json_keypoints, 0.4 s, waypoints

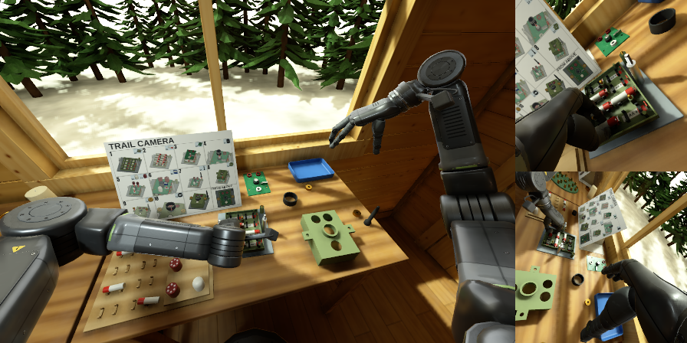R 460 -391 287, 0 0 -100, 50 87 0, 96, tips 15 -12 123, 21 106 124, 4 106 125, -13 107 122, -28 104 102. L 385 -17 22, 0 0 -100, -100 1 0, 1, tips 16 -34 124, 17 -57 125, 6 -45 62, -10 -43 56, -22 -41 51. Base. Camera 95 -21 565, 74 -17 -65, -22 -98 1
{"right": {"points": [459.9, -391.3, 407.5, 431.2, -441.6, 287.4, 488.8, -340.9, 287.5], "thumb": [15.0, -12.1, 123.1], "index": [21.1, 105.7, 124.2], "middle": [4.0, 106.3, 125.3], "ring": [-12.5, 106.7, 121.6], "little": [-28.2, 104.4, 102.2]}, "left": {"points": [385.2, -17.2, 142.2, 374.4, -16.7, 22.2, 395.8, -17.0, 22.2], "thumb": [15.7, -34.4, 123.7], "index": [17.0, -56.6, 125.0], "middle": [6.4, -45.0, 62.3], "ring": [-10.0, -43.1, 55.6], "little": [-21.9, -41.5, 51.1]}, "base": [0.0, 0.0, 0.000]}

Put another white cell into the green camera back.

{"right": {"points": [459.9, -391.0, 407.7, 430.6, -441.6, 288.0, 488.2, -340.9, 287.5], "thumb": [14.9, -12.0, 123.1], "ring": [-12.6, 106.7, 121.6]}, "left": {"points": [385.1, -16.6, 129.2, 374.6, -15.7, 9.2, 394.6, -16.1, 9.1], "thumb": [18.7, -57.8, 114.2], "index": [20.0, -34.3, 114.6], "middle": [6.4, -45.0, 62.2], "ring": [-10.1, -43.4, 55.5], "little": [-21.3, -41.0, 51.5]}, "base": [-0.3, 0.2, 0.000]}
